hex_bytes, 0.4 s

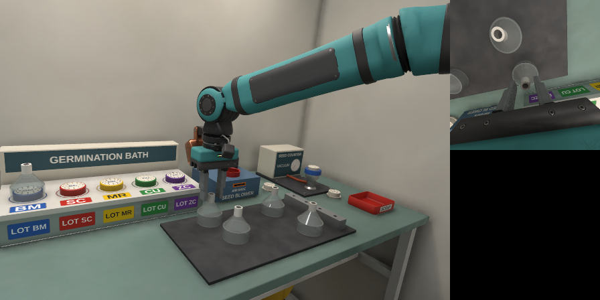R -9 271 676, 0 100 0, -84 0 -55, 36. Base. Camera 354, 2 22 97, 100 -9 0

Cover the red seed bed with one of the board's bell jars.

8028097FE800800800DF9800800800
